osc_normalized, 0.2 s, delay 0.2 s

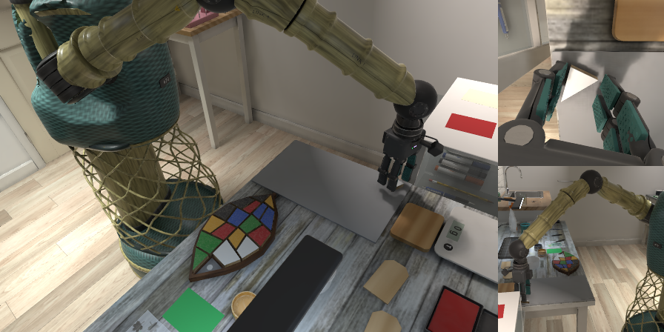R 940 -100 42, 0 0 -100, -57 -82 0, 46. Camera 868 -811 668, -34 68 -65, 93 36 -10

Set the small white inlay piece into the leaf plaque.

[0.001, -0.001, -0.013, 0.000, 0.000, 0.000, 0.18]
